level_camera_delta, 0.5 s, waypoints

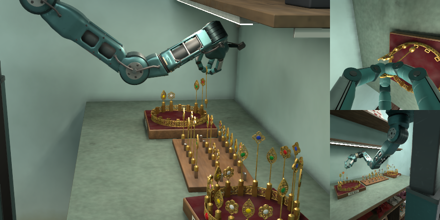R 155 317 1603, -12 79 61, -42 52 -75, 0, tips 0 -7 152, 6 4 151, -9 5 153. Base. Camera 534, 0 28 96, 100 -1 0

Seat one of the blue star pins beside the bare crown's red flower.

R499509501500500503502t500513493i485492490m519489488 B500500500
